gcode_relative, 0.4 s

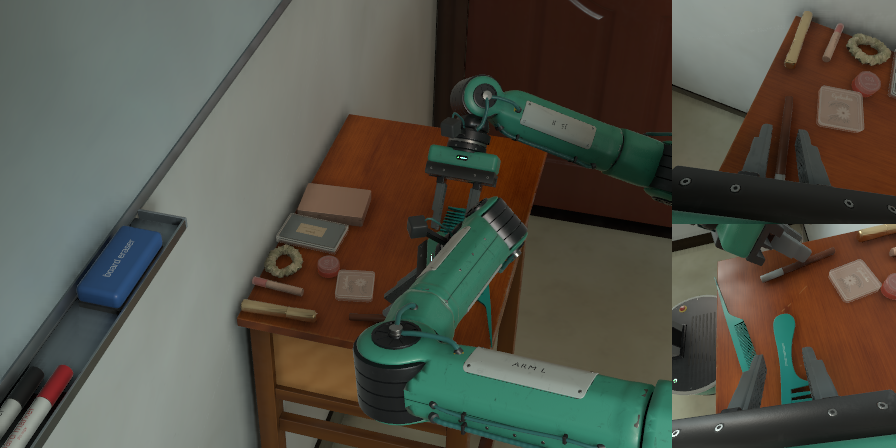R 511 -340 62, 2 67 -74, 100 -2 0, 40. L 558 -157 40, 67 14 -73, 21 -98 0, 26. Camera 243 1050 1191, 25 -74 -62, -95 -30 -2

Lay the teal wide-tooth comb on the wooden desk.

T1 G91 G1 X-1.0 Y11.8 Z-32.0 A0.0 B0.0 C0.5 S39.7
T2 G91 G1 X-41.3 Y33.9 Z65.2
